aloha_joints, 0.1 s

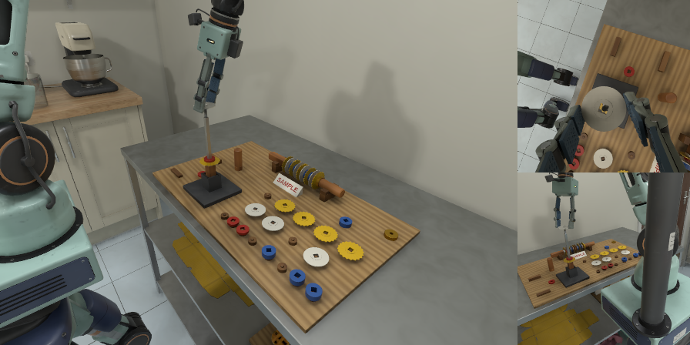R joints -35 18 -37 95 26 83 48, 447 117 291, -18 26 -95, 82 57 0, 55. Torso joints 393. Base. Camera 92 -548 510, 54 68 -50, 79 -62 1
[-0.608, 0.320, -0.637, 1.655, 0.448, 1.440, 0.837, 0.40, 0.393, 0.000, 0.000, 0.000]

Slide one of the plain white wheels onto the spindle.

[-0.605, 0.334, -0.631, 1.681, 0.450, 1.406, 0.821, 0.35, 0.393, 0.000, 0.000, 0.000]
